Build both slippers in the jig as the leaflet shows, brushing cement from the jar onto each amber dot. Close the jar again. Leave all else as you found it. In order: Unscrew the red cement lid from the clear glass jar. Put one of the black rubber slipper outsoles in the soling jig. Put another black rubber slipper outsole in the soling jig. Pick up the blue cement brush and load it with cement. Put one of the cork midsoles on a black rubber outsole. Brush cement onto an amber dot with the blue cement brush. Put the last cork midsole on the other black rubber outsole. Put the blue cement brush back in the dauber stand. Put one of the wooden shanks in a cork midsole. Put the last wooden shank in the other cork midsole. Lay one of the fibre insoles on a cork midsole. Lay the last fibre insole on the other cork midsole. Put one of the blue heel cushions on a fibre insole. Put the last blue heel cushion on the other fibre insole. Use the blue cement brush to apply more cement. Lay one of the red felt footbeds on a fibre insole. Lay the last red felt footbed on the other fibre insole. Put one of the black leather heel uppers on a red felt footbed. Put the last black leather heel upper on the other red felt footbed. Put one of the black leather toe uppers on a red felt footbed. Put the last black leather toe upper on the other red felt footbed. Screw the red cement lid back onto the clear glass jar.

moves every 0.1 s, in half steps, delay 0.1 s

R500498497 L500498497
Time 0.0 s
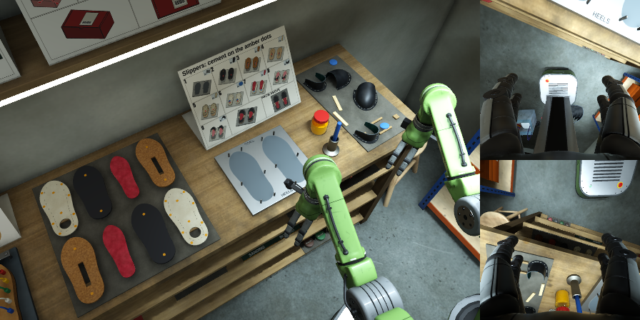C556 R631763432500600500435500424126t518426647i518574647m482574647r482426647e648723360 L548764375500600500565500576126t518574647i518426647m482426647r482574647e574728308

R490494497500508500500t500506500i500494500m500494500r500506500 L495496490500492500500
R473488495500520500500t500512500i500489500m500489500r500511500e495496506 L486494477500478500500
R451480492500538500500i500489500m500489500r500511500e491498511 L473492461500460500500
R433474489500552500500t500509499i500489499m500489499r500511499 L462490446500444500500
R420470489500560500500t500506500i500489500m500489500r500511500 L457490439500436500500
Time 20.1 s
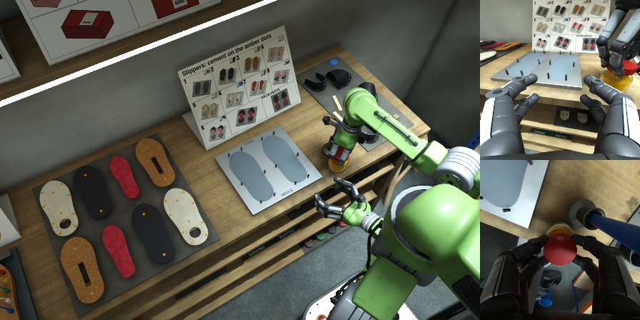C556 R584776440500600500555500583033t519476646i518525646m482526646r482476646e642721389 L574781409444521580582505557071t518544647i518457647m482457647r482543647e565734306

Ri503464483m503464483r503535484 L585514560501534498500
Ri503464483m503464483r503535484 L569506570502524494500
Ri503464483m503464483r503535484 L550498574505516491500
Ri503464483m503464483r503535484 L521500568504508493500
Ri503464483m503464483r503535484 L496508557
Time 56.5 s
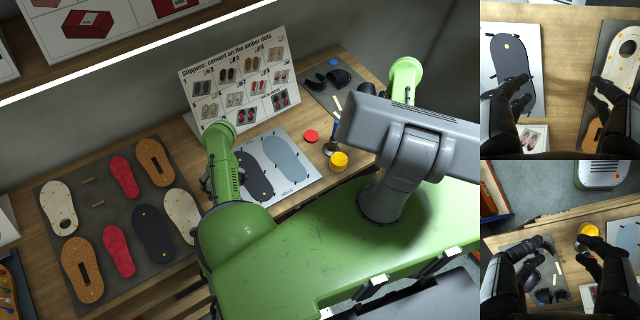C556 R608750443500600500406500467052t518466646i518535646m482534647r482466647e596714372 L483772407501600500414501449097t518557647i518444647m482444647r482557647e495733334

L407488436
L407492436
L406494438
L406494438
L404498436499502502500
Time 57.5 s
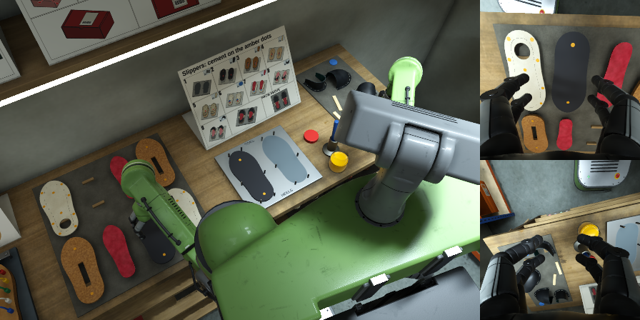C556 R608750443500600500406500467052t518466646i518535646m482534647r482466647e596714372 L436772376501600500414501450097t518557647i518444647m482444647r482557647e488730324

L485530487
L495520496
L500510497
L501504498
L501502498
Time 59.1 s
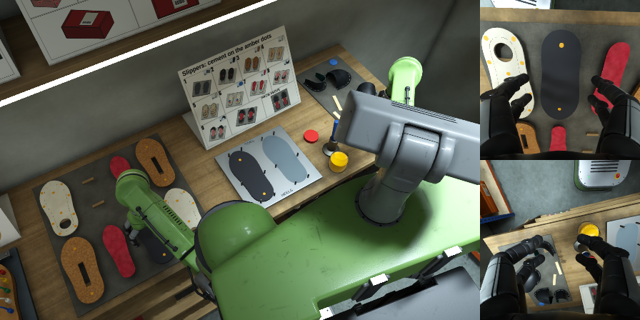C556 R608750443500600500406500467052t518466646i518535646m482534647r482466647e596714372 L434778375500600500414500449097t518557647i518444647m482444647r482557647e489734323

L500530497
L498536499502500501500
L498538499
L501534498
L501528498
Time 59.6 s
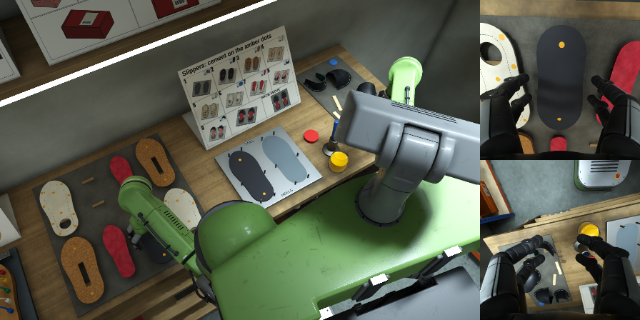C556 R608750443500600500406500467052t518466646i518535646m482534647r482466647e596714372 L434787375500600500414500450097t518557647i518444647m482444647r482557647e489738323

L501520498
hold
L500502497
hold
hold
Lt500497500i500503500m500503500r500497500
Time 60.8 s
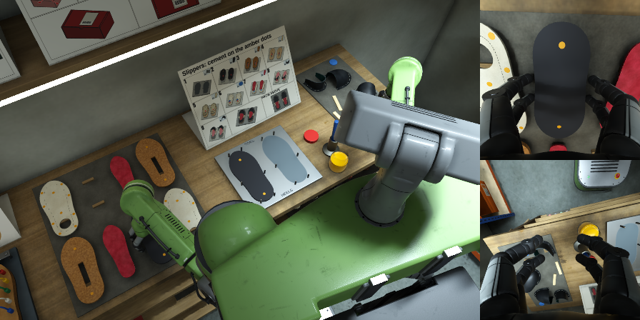C556 R608750443500600500406500467052t518466646i518535646m482534647r482466647e596714372 L434790375500600500414500450084t518551647i518451647m482450646r482551646e490739322

Lt500497500i500505500r500501500
Lt500496500i500505500r500501500
Lt500497500i500501500r500499500
Lt500497500r500499500
Li500507500m500507500r500493500
Lt500490500i500518499m500518500r500482500
Lt500483499i500528496m500528497r500472498
L501496498t500482498i500528495m500528497r500471497
L501488498
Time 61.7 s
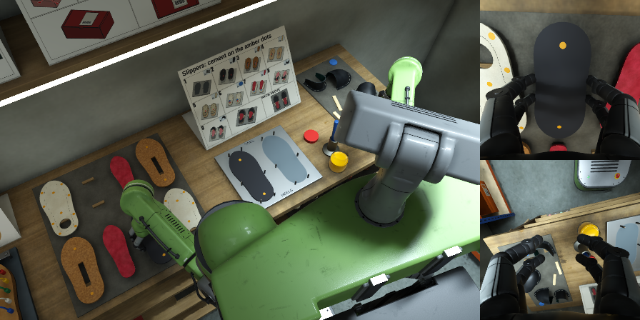C556 R608750443500600500406500467052t518466646i518535646m482534647r482466647e596714372 L434790375500600500414500450074t518547647i518457647m482453647r482550646e490739322

L503480500
L515468507
L531460519
L557460535
L580468548
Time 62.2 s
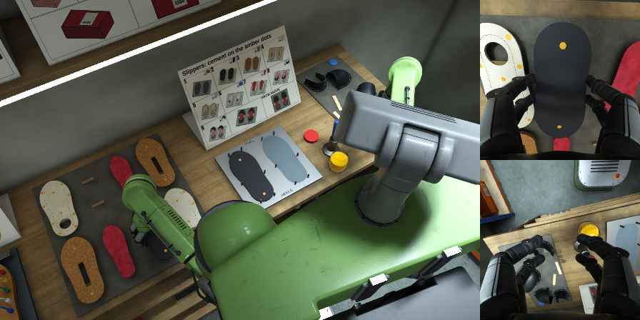C556 R608750443500600500406500467052t518466646i518535646m482534647r482466647e596714372 L439783378499600500414500450073t518546647i518457647m482453647r482550646e491737323

L592476555
L595480558
L595484558
L595484558
L595488558
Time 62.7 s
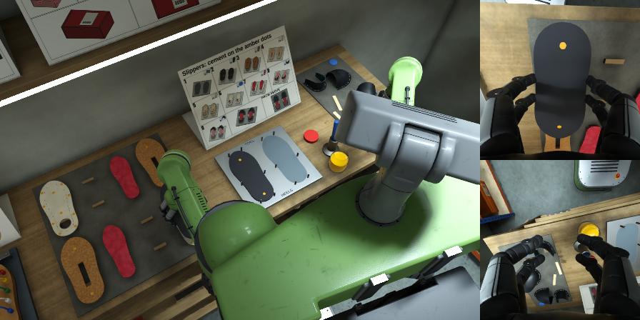C556 R608750443500600500406500467052t518466646i518535646m482534647r482466647e596714372 L463778393499600500414499450073t518546647i518457647m482453647r482550646e494736326

L595488558
L597490559
L597490559
L595492558
L597492559
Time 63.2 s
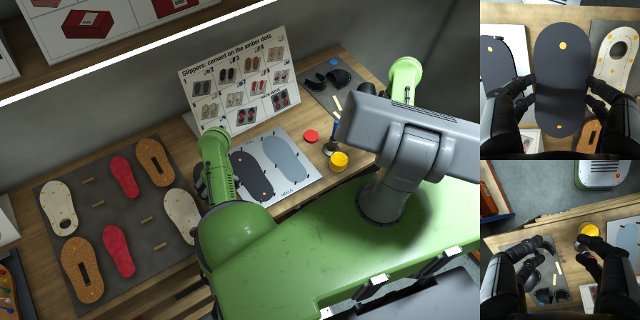C556 R608750443500600500406500467052t518466646i518535646m482534647r482466647e596714372 L488775409499600499414499449073t518546647i518457647m482453647r482550646e497735337

L597492559
L594494560
L594496560
L595496558
L595498558
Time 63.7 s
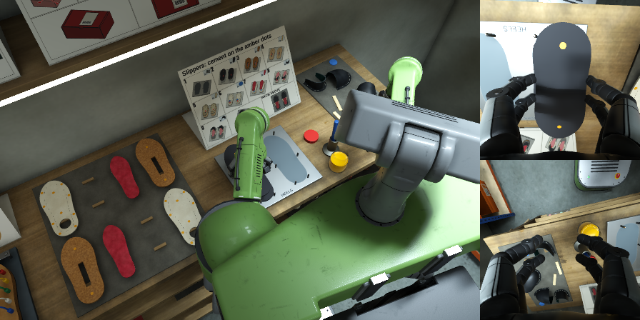C556 R608750443500600500406500467052t518466646i518535646m482534647r482466647e596714372 L513774425499600499414499449073t518546647i518457647m482453647r482550646e505733354

L594502560
L594506560
L589510556
L567520542
L542526525
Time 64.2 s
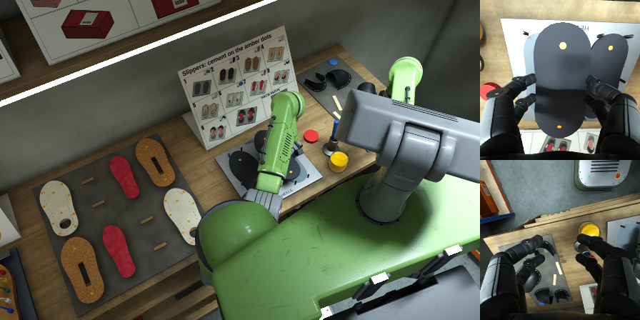C556 R608750444500600500406500467052t518466646i518535646m482534647r482466647e596714372 L537777441499600499414498450073t518546647i518457647m482453647r482550646e516727369

L516524509
L502516501
L497510497
L498504499
L498502499
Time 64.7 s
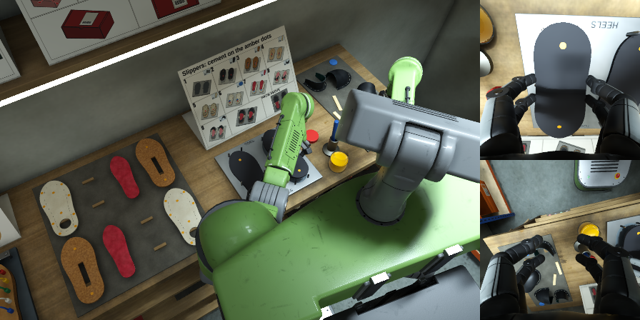C556 R608750443500600500406500467052t518466646i518535646m482534647r482466647e596714371 L541782443500600500414499450073t518546647i518457647m482453647r482550646e517727370

hold
hold
hold
hold
hold
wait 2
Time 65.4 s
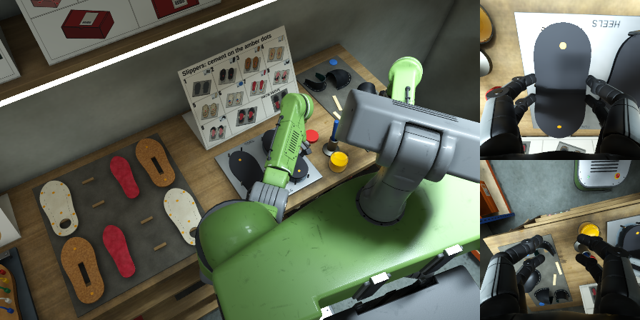C556 R608750443500600500406500467052t518466646i518535646m482534647r482466647e596714371 L541782443500600500414500450073t518546647i518457647m482453647r482550646e517727370

L497496497
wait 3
L500500497
L503504497500498500500
L503508497
L501510498
L500510497
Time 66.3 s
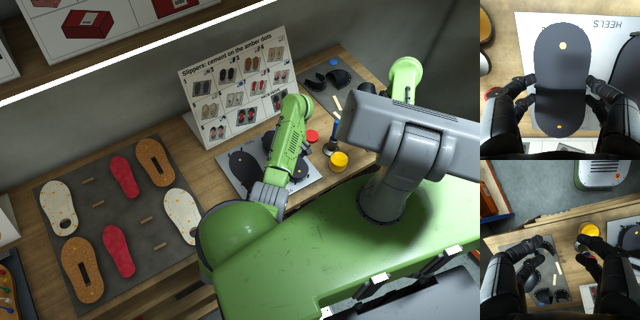C556 R608750443500600500406500467052t518466646i518535646m482534647r482466647e596714372 L541784443500600500414500449073t518546647i518457647m482453647r482550646e517727370

L498508496
L498508496
L497510497
L498508499
L498506499
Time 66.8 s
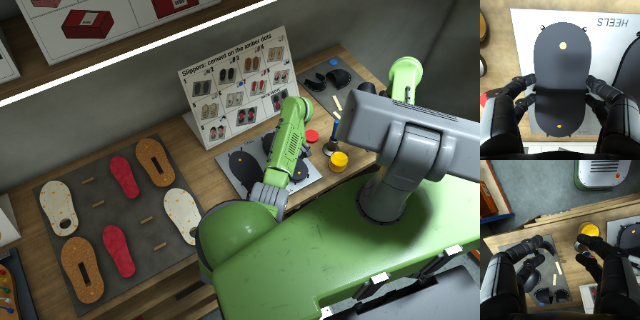C556 R608750443500600500406500467052t518466646i518535646m482534647r482466647e596714371 L541787443500600500414500449073t518546646i518457647m482453647r482550646e517728370

L500502497
L498502496
L498504496
L500504497
L500504497
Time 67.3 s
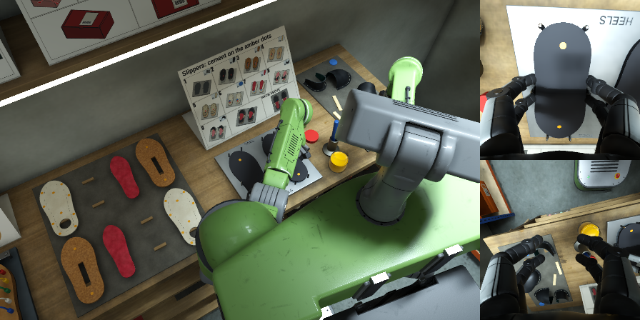C556 R608750443500600500406500467052t518466646i518535646m482534647r482466647e596714372 L541788443500600500414500449073t518546646i518457647m482453647r482550646e517728369

L500504497
L500498497
hold
hold
hold
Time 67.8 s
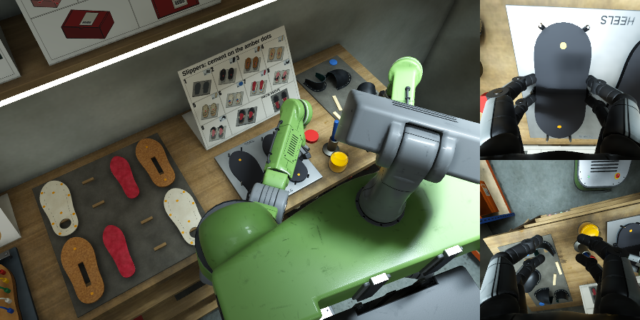C556 R608750443500600500406500467052t518466646i518535646m482534647r482466647e596714372 L541788443500600500414500449073t518547646i518457646m482453647r482550646e517728369

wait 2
Rt500504500i500496500m500495500r500505500 Lt500489499i500516498m500516499r500483499
Ri500495500 Lt500498500i500503500m500503500r500497500
Rt500504500m500495500r500505500 Lt500501500i500499500m500499500r500501500
Rt500501500i500499500m500499500r500501500 Lt500501500i500499500m500498500r500501500
Rt500506499i500492499m500491498r500509498 L497498497t500502500i500498500m500498500r500501500
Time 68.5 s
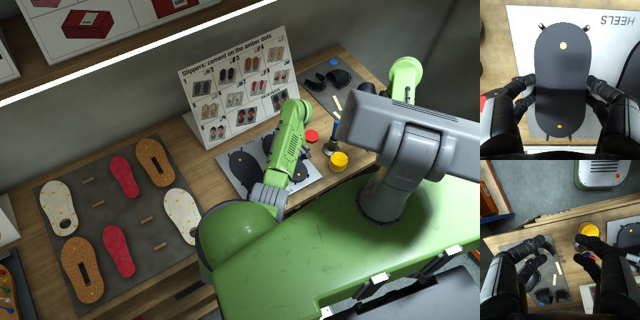C556 R608750443500600500406500467044t518470646i518531646m482530647r482470647e596714372 L541788443500600500414500449077t518549646i518456646m482451647r482552646e517728369

Rt500501500i500499500m500499500r500501500 Lt500502500i500498500m500498500r500502500
Rt500504500i500494499m500493499r500507499 Lt500507500i500489500m500492500r500507500
Rt500499501i500501501m500502501r500498501 Li500488500m500493500
Li500491500m500495500r500503500
Lr500499500
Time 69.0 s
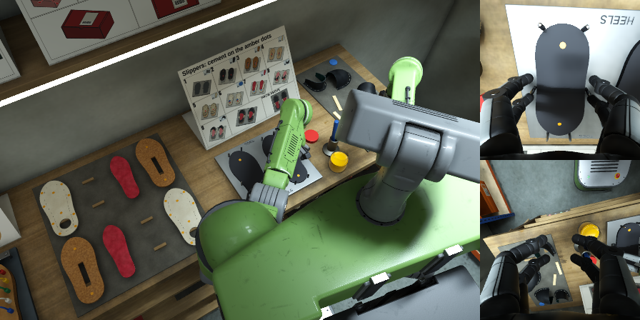C556 R608750443500600500406500467037t518473646i518526646m482525646r482475646e596714372 L541788443500600500414500449091t518555646i518447647m482445647r482558646e517728369

Ri500501500m500502500 Lr500497500
L500498497
R492496501 L500496497
R478492510500496500500 L500486497
R458486522500492500500 L498476496
R436480535500488500500 L497464497
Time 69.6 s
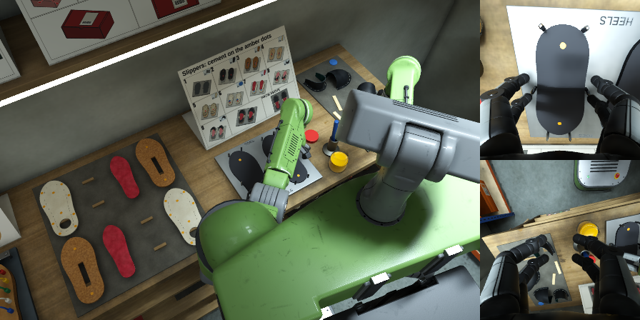C556 R607750445500600500406500466040t518472647i518528647m482528647r482473647e596713372 L541787443500600500414500449096t518556646i518444647m482444647r482556646e517728369

R421478543500486500500 L485458493
R416480546500484500500 L461454477
R417486545502484501500 L436458464498502499500
R422494541502486501500 L419462454498504499500
R437504533503488500500 L411466450499504502500
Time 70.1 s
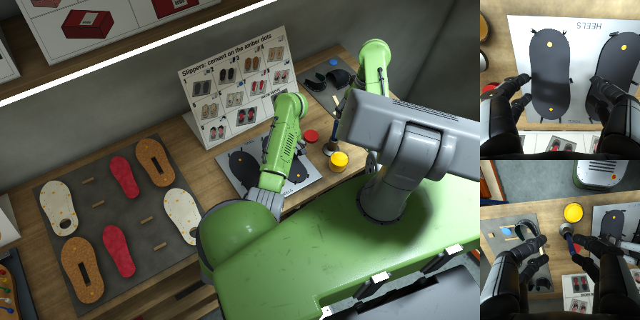C556 R587746456500600499411500454040t518472647i518528647m482528647r482473647e590708383 L534777439500600500414501449096t518556646i518444647m482444647r482556646e514730366

R464516517 L408470447499504502500
R486522504 L408472447499504502500
R498520499 L408474447497506500500
R501512498502500501500 L407474446
R500506497 L405476448497504503500
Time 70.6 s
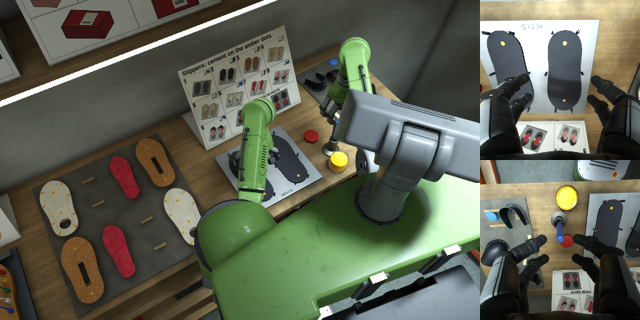C556 R579750461501600500414500450040t518472647i518528647m482528647r482473647e587711388 L509769425501600501411501454096t518556646i518444647m482444647r482556646e501731350

R500502497 L405478448497504503500
L405478448499504502500
L405478448497504500500
L404478446497506500500
L407478446
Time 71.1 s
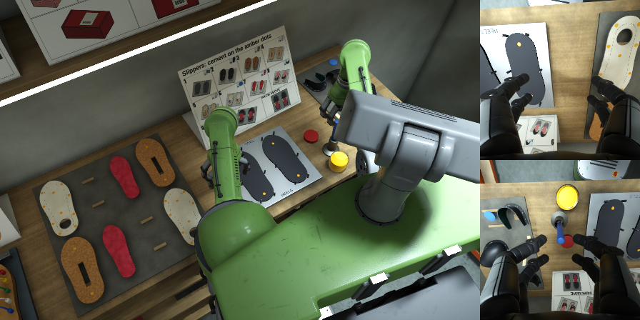C556 R579751461500600500414500450040t518472647i518528647m482528647r482473647e587711388 L484762412501600501410501457096t518556646i518444647m482444647r482556646e494727339

L407480446499504502500
L407480446497504503500
L405480448497504503500
L405480448499504502500
L407480446499506502500
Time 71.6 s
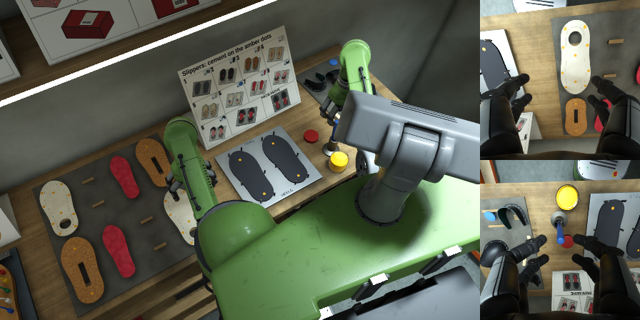C556 R579751461500600500414500450040t518472647i518528647m482528647r482473647e587711388 L460757398501600500408501460096t518556646i518444647m482444647r482556646e490721332

L407480446499506502500
L407482446499504502500
L408482447499504502500
Re500486497 L414482450e468490504
L426484457500504503500
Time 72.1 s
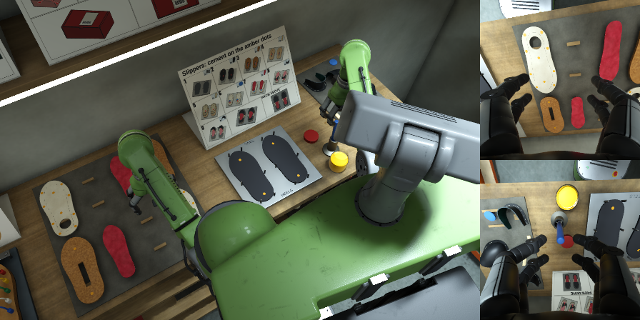C556 R579751461500600500414500450040t518472647i518528647m482528647r482473647e587710387 L436752385501600500406501465096t518556646i518444647m482444647r482556646e483716331

L444488467
R500500497 L464492477499502502500
L484494488
L497498495
hold
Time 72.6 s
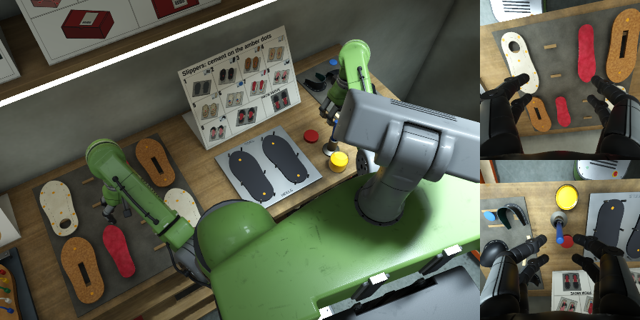C556 R578751461500600500414500450040t518472647i518528647m482528647r482473647e587710387 L425750379501600500406501466096t518556646i518444647m482444647r482556646e479714331

L501498498
hold
hold
L503500500
hold
hold
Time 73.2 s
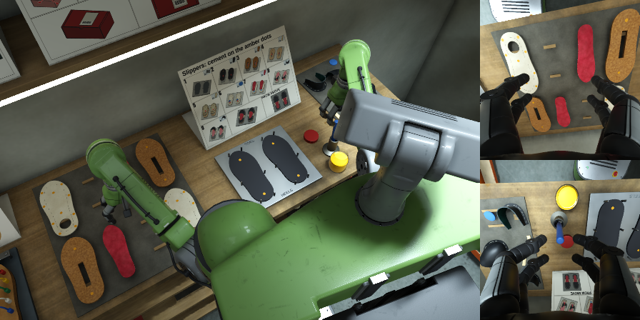C556 R578751461500600500414500450040t518472647i518528647m482528647r482473647e587710387 L425750379500600500406500466096t518556646i518444647m482444647r482556646e479714331

L501498498
hold
R501500498
R501508498
R500520500498500499500
R499536504493500496500
R497546510491500495500
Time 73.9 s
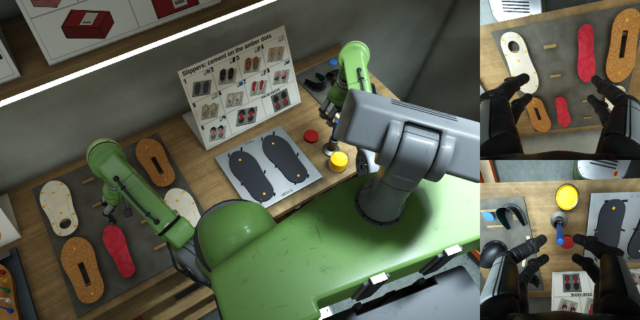C556 R578754461501600499414500450040t518472647i518528647m482528647r482473647e587711389 L425750379500600500406500466096t518556646i518444647m482444647r482556646e479715331

R498554509493498496500
R500556503
R501552496498500499500
R501548493
R502538494
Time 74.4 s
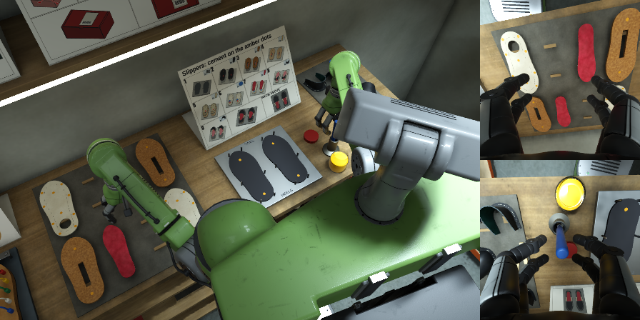C556 R578768462504600493414499449040t518472647i518528647m482528647r482473647e586717391 L425750379500600500406500466096t518556646i518444647m482444647r482556646e479715331

R503526497
R501514498
R501506498
hold
hold
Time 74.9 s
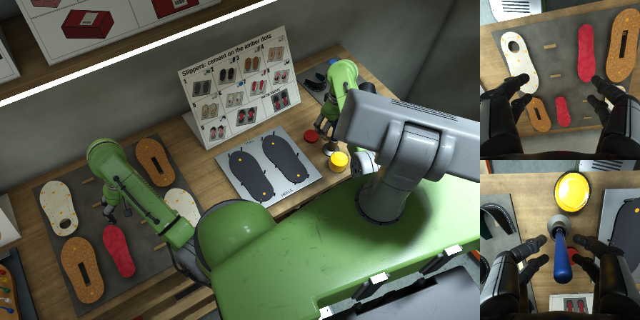C556 R578773462504600493414500449040t518472647i518528647m482528647r482473647e586720390 L425750379500600500406500466096t518556646i518444647m482444647r482556646e479715331

hold
R500500497
hold
hold
R501498498
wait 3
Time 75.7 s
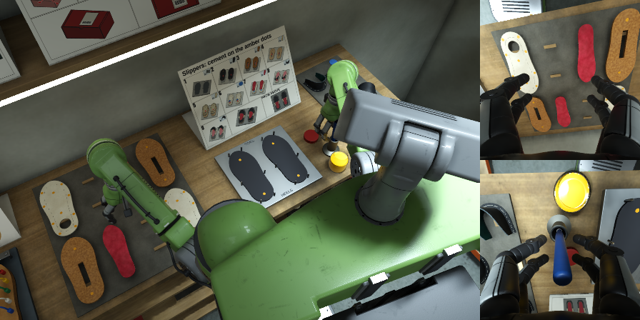C556 R578773462504600493414500449040t518472647i518528647m482528647r482473647e586720390 L425750379500600500406500466096t518556646i518444647m482444647r482556646e479715331

Rt500505500i500495500m500496500r500505500
R500498500m500495500
Rt500506500i500495500r500505500
Rt500506500i500495500m500495500r500505500
Rt500505500i500495500m500495500r500505500
Rt500505500i500495500m500495500r500505500
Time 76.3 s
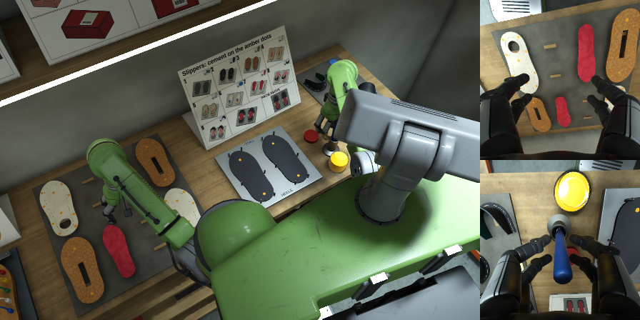C556 R578773462504600493414500449024t518481647i518521647m482521647r482480647e586720390 L425750379500600500406500466096t518556646i518444647m482444647r482556646e479715331

Rt500505500i500495500m500495500r500505500
Rt500505500i500495500m500495500r500505500
Rt500505500i500495500m500495500r500505500
Rt500505500i500495500m500495500r500506500
Rt500501500i500499500m500495500r500506500
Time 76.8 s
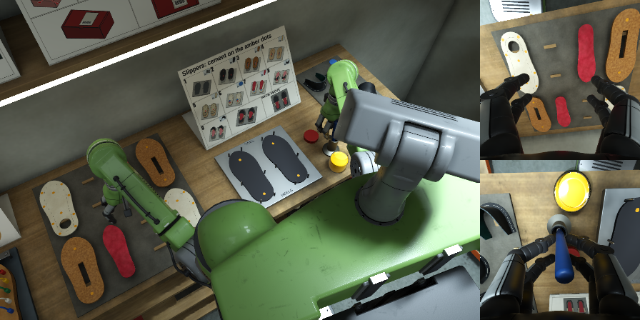C556 R578773462504600493414500449012t518487647i518516647m482514647r482487647e586720390 L425750379500600500406500466096t518556646i518444647m482444647r482556646e479715331

Rm500495500r500506500
Ri500500499m500495500r500506500
Rm500495500r500506500
Rm500495500
Rt500502499i500498499m500499499r500502499
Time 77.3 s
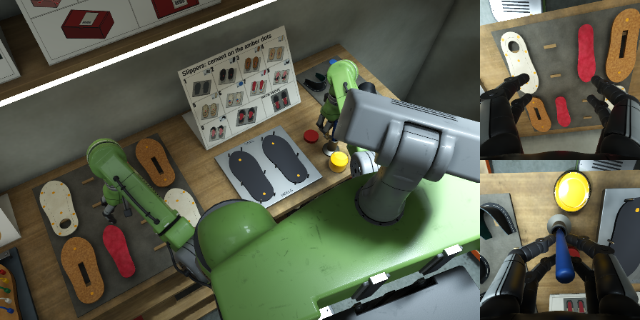C556 R578773462504600493414500449013t518487647i518516647m482508647r482494647e586720390 L425750379500600500406500466096t518556646i518444647m482444647r482556646e479715331

R501490498t500507497i500491497m500492496r500508495
R501480498t500512495i500483494m500485492r500516491
R500470497t500515493i500479491m500481490r500519489
R500462497t500514494
R501456498
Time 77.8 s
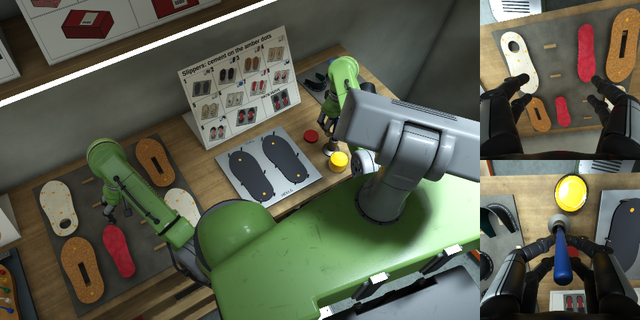C556 R578768462504600493414500449009t518489646i518514646m482507646r482496646e586717390 L425750379500600500406500466096t518556646i518444647m482444647r482556646e479715331

R501454498
R501456498
R501456496500500500500
R503454487502500501500
R506456471502500501500
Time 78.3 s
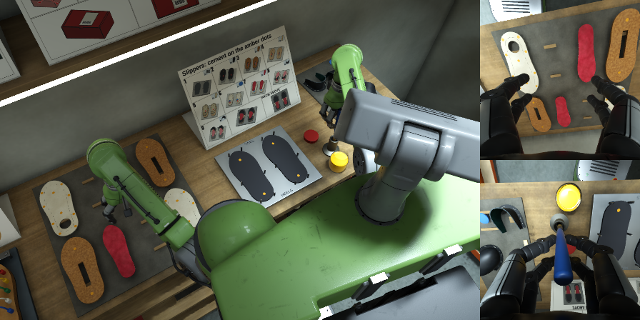C556 R578756461503600494414500449009t518489646i518514646m482507646r482496645e586710390 L425750379500600500406500466096t518556646i518444647m482444647r482556646e479715331

R513456445506500502500
R520462422507500504500e516510424
R518480423506500505500e514522428
R516498442505500504500e512526447
R508512470
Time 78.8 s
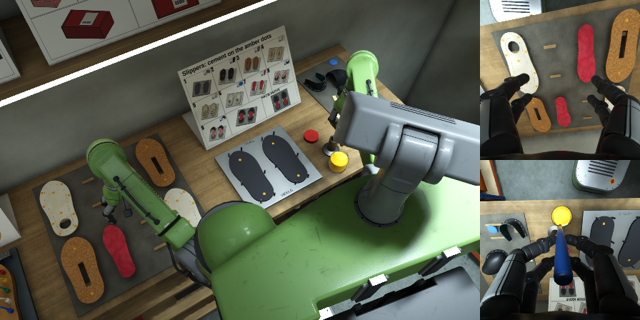C556 R582749446500600501414501449009t518489646i518514646m482507646r482496645e589713373 L425750378500600500406500466096t518556646i518444647m482444647r482556646e479715331

R503518490
R501516498
hold
hold
hold
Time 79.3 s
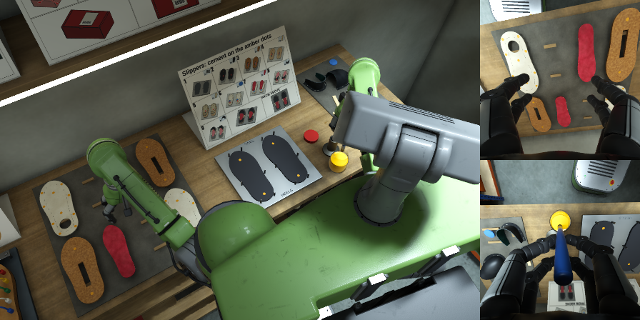C556 R582752445500600500414500449009t518489646i518514646m482507646r482496645e590715372 L425750379500600500406500466096t518556646i518444647m482444647r482556646e479715331

hold
R503510500499502502500
R503524500500502503500
R504538501500500503500
R506546500499500504500
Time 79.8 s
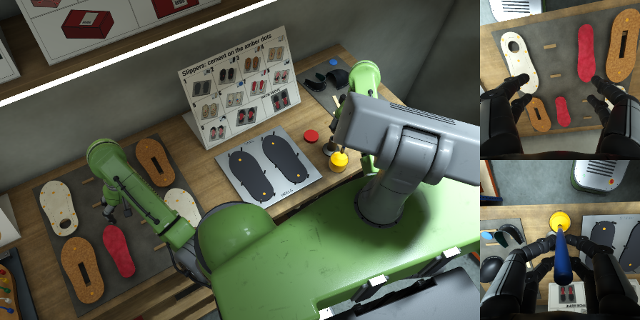C556 R582755445499600500414499450009t518489646i518514646m482507646r482496645e590716372 L425750379500600500406500466096t518556646i518444647m482444647r482556646e479715331

R504548498
R501544496502500501500
R500536497
R500524497
R500512500
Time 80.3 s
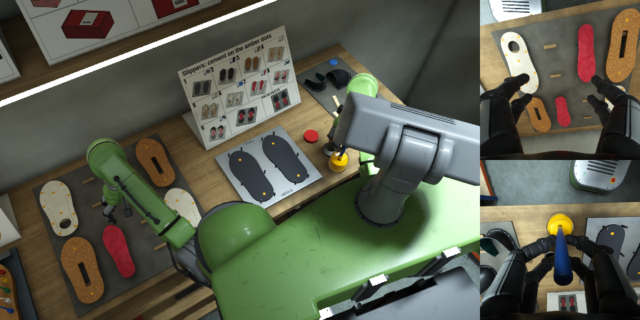C556 R583767445497600500414498450009t518489646i518514646m482507646r482496645e590725371 L425750379500600500406500466096t518556646i518444647m482444647r482556646e479715331

R500502497
R501490498
R501478498
R501466498
R500456497
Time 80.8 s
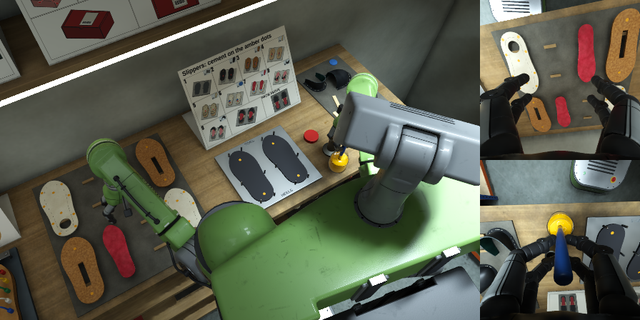C556 R583764445497600500414498450009t518489646i518514646m482507646r482496645e590723371 L425750379500600500406500466096t518556646i518444647m482444647r482556646e479715331

R501452498
R500454497
R491458495
R479466490e494480500
R449490480
